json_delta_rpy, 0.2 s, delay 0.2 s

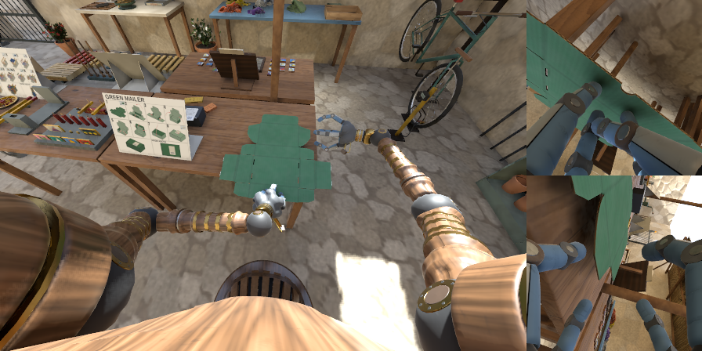R 860 -219 891, 31 92 -23, 60 0 80, 100, tips 0 -60 179, 59 0 178, 0 59 178, -59 0 178. L 499 1 808, 73 -13 -67, -65 12 -75, 0, tips 0 -27 161, 32 -5 189, -1 -35 190, -32 -6 189. Base. Camera 107 6 1541, 56 6 -83, 10 -99 0

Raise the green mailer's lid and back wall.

{"right": {"position": {"x": 2.6, "y": 17.3, "z": -2.7}, "grip": 0.49, "index": {"index_x": 2.0, "index_y": 0.0, "index_z": 0.8}, "middle": {"middle_x": 0.0, "middle_y": 1.9, "middle_z": 0.5}, "ring": {"ring_x": -2.0, "ring_y": 0.0, "ring_z": 0.5}}, "left": {"position": {"x": -0.5, "y": 0.1, "z": -0.4}, "ring": {"ring_x": -0.5, "ring_y": 1.4, "ring_z": 0.1}}}
